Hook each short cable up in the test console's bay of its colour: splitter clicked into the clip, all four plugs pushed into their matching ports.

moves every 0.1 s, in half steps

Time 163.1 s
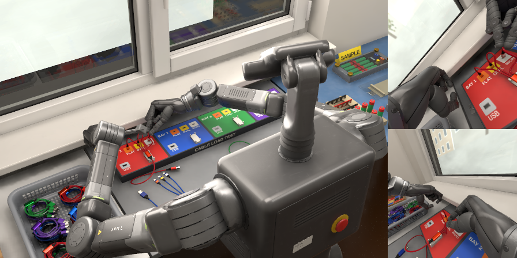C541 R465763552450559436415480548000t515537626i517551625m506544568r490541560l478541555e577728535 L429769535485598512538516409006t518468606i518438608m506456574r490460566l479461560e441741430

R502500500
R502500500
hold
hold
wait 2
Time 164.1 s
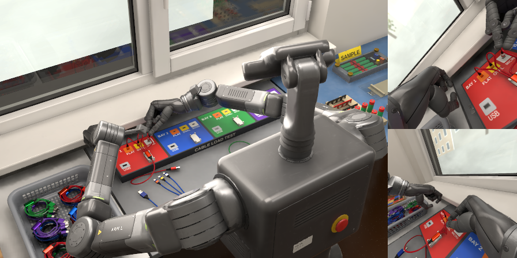C541 R465763552450559436415481548000t515537626i517551625m506544568r490541560l478541555e576728535 L429769535485598512538516409006t518468606i518438608m506456574r490460566l479461560e441741430

R500498500
hold
hold
hold
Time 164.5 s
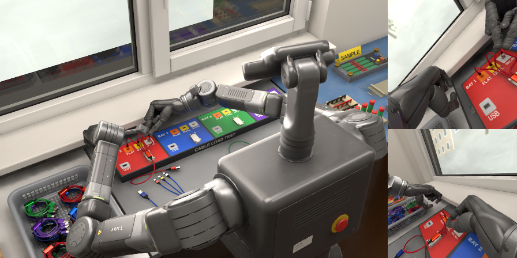C541 R464763553450559436415481548000t515537626i517551625m506544568r490541560l478541555e575728535 L429769535485598512538516409006t518468606i518438608m506456574r490460566l479461560e441741430

R502496498506500503500
R502496498513500507500
R504496498515500509500
R504496498515500509500
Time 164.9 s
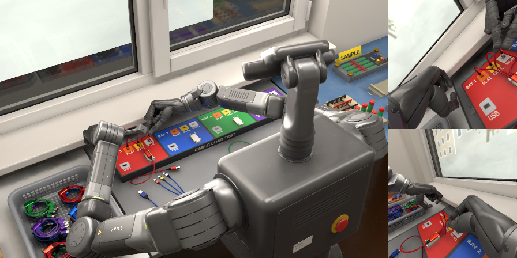C541 R464763552448562441416473546000t515537626i517551625m506544568r490541560l478541555e577729535 L429769535485598512538516409006t518468606i518438608m506456574r490460566l479461560e441741430

R504496498513500509500
R502496498513500509500
R502496496515500509500
R504496496515500509500
